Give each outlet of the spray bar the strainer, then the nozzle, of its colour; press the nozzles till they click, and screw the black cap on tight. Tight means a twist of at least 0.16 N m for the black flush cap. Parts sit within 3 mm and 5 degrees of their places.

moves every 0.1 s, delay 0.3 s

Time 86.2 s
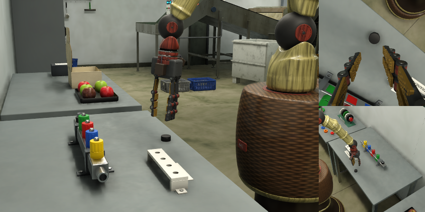C514 R503584563492600499585506448050e571431569

hold
R501498500500500501500
hold
hold
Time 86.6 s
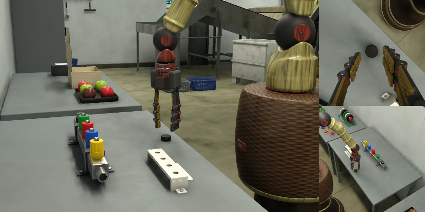C514 R506593566501600500589499455050e563436569

R500506500
R500515500
R501522501
R500522501
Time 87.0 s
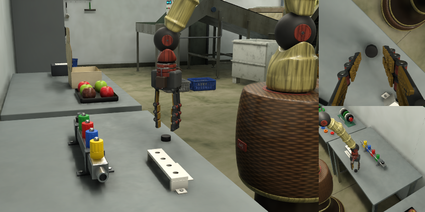C514 R506593566500600500589500455050e563436569

R501515500
R501505500
hold
R501498501500500500473
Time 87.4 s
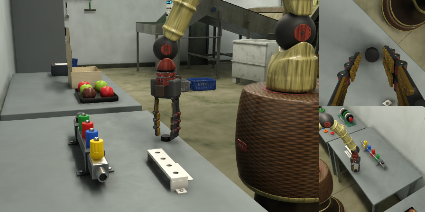C514 R505601566500600500589500455050e558441569

hold
hold
hold
hold
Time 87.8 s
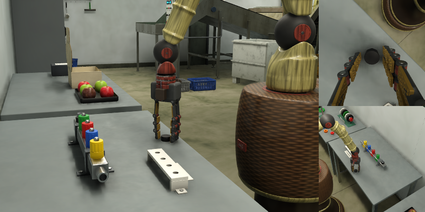C514 R506603566500600500589500455050e557442569

hold
hold
hold
hold
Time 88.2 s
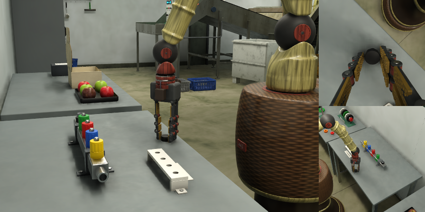C514 R505603566500600500589500455033e556442569

hold
hold
hold
hold
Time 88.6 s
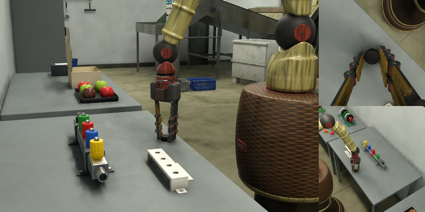C514 R505603566500600500589500455032e556442569

hold
R501498500
hold
R501499500
R501499500
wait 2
R500490500500498500500
R500479500500495500500
R496464500500490501500
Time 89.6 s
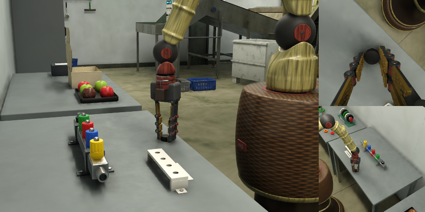C514 R505603566500600500589500455032e556442569

R492454501500485500500
R482450501500483500500
R473454502500482499500
R462463502500482499500
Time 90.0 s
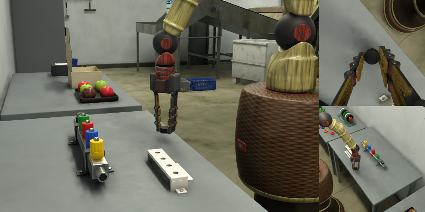C514 R504593566499600500593501464032e561437569

R453472502500482500500
R448482502500483500500
R447489503499483500500
R446494503499482501500
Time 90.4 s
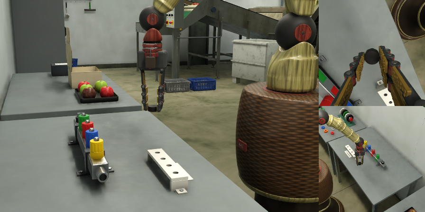C514 R489574566500600500600500493032e563431570

R446497503500482502500
R446498502500482501500
R446499502500482501500
R446499502500482501500
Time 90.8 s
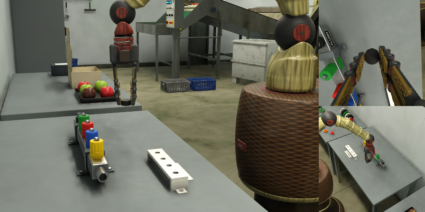C514 R469572567501600500599499515032e553435570

R448499502500483502500
R456498502499486502500
R467498501499489501500
R482498501500493501500
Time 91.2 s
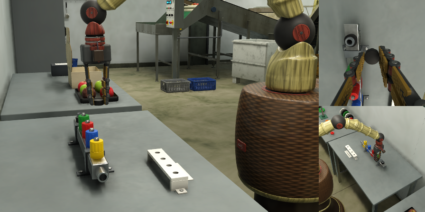C514 R443572568501600500591499542032e534448570

hold
R501497500
hold
hold
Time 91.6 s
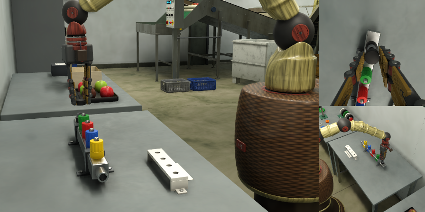C514 R434572569500600500585500552032e528454570

hold
hold
R501499499
hold
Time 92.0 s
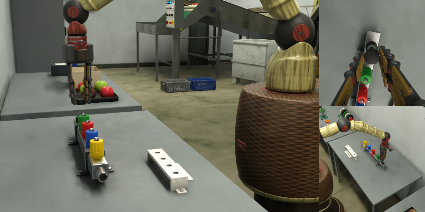C514 R434572569500600500585500552032e528454570

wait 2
R501508501
R500516501
R500520502
R499515501
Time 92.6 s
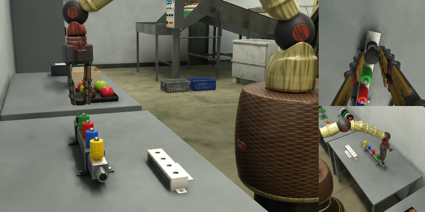C514 R434572568500600500585500552032e528454570

R501512501
R502509500
R501506500
hold
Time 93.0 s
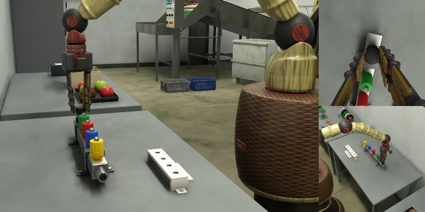C514 R433580569501600500585500552032e525458570

hold
R500502500500523500500
R500502500500546500500
R501502500501558500500
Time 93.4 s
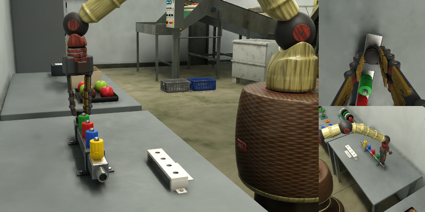C514 R434581569500600500585500552032e525459570

R501502500501559500500
R500502500501559500500
R500502500501559500500
R500502499501559500500
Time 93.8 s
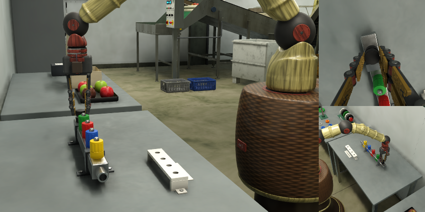C514 R434581569500600500600500493032e525459570

R500502499500559500500
R500502499500559501500
R500502499501559501500
R500502499501559500500
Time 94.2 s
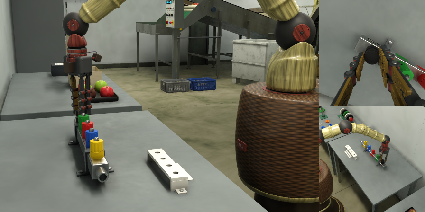C514 R434582569500600500570500428032e524459570

R500502499501559500500
R500502499501559501500
R500502499501559501500
R500502499501559501500
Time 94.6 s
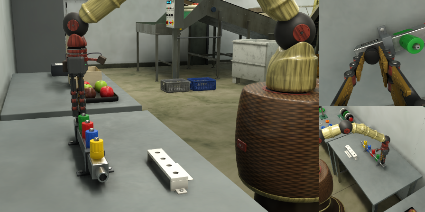C514 R434582569501600500484500401032e524459570

R500501499501559500500
R500501499501559500500
R500501499501559500500
R500501499501559500500
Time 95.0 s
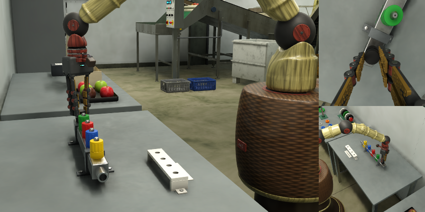C514 R434582569500600500422500437032e524459570

R500501500501559500500
R500501500501559500500
R500501500501559500500
R500501500501559500500
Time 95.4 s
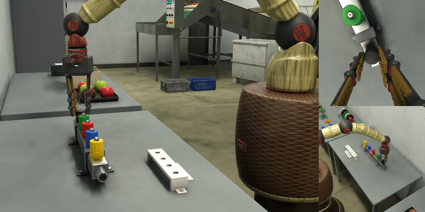C514 R434582569500600500403500526032e524458570

R500501500501555500500
R500501500500536500500
R500501500500515501500
Re502516498
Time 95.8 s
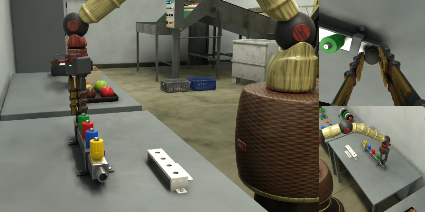C514 R434582569501600500445501584032e524458570

Re502517498
Re501515498
Re500513498
hold
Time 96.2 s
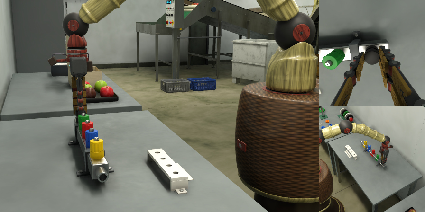C514 R434582569501600499474501597032e524459570

R500501500500500500512
Re502513499
Re502512499
hold
hold
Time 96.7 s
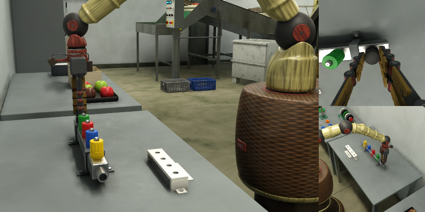C514 R434582569501600499474501597032e524459570

hold
R502496500500496501500
R502497500500478501500
R501497500500458500500
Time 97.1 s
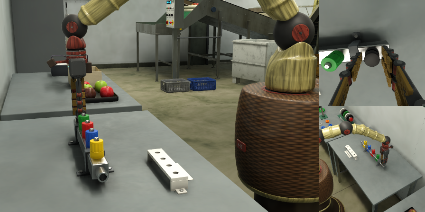C514 R433583569501600500474501597044e525461570

R501498500500447500500
R501498500499444500500
R502498500499444500500
R501498500499444500500
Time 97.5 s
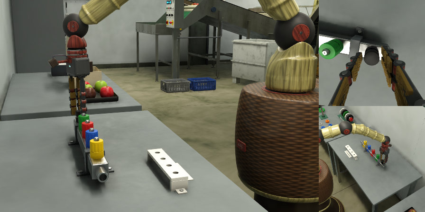C514 R433582569500600500431500573044e525460570

R502498500500444500500
R502499500500444500500
R501498500499445500500
R501498500499445500500
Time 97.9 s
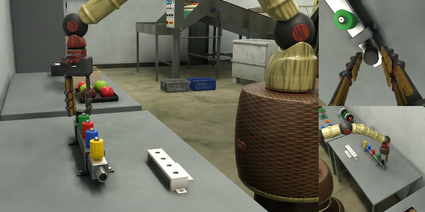C514 R433582569501600500400501501044e525460570

R501498500499444501500
R502498500499444501500
R501498500500444500500
R501497500500444500500
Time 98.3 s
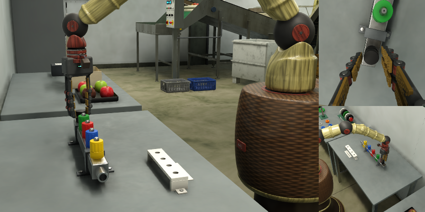C514 R433582569500600500422500437044e525460570

R501498499500445500500
R501498500499445500500
R501498500499444500500
R501498500500444500500
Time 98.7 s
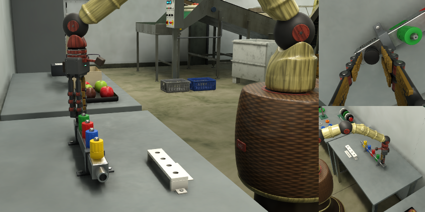C514 R434582569500600500491500400044e525460570

R501498500500444501500
R501498500499444501500
R502498500499445500500
R502498500500445500500
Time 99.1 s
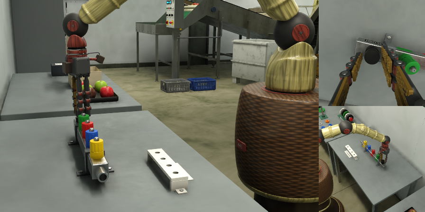C514 R433582569500600500573500431044e525459570

R501498500500444500500
R501498500500448500500
R502498500500466500500
hold
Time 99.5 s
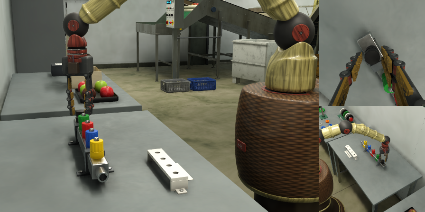C514 R433582569500600500600500504044e525459570

hold
R501499499500500500478
hold
hold
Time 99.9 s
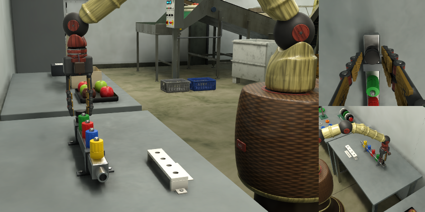C514 R434582569500600500594500533044e525459570

hold
hold
hold
Re500511501
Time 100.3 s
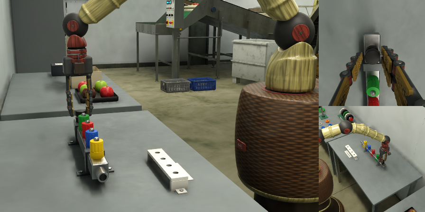C514 R433582569500600500594500533041e525459570

hold
hold
hold
hold
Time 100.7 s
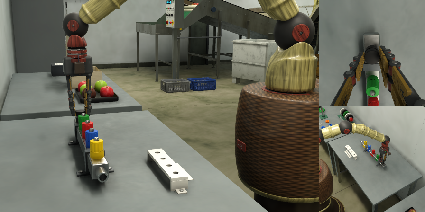C514 R434582569500600500594500533032e525460570

hold
R501498500500522501500
R501498500500545501500
R501498500500556500500
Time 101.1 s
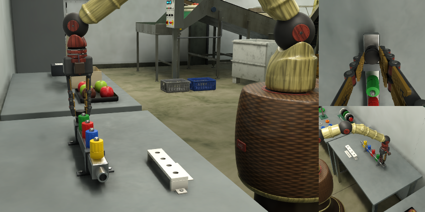C514 R434582569500600500594500533032e525460570

R501498500500556500500
R501498500501555500500
R501498500501555500500
R501498500501556500500
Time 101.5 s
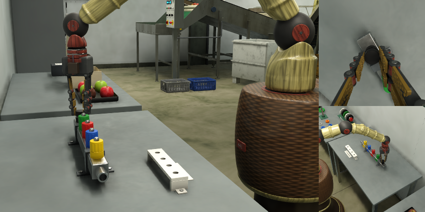C514 R434582569500600500593500464032e525460570

R501498500501556500500
R501498499501556500500
R501498499501556500500
R501498499501556500500
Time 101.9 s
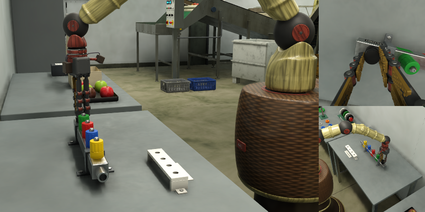C514 R434582569500600500540500408032e525460570

R501498499501556500500
R501498499501556500500
R501498499502556500500
R501498499502556499500
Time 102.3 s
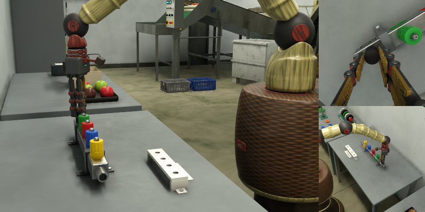C514 R434582569500600499472499404032e525460571

R500498499501556499500
R500498499501556500500
R500498499501555500500
R500498499501555499500
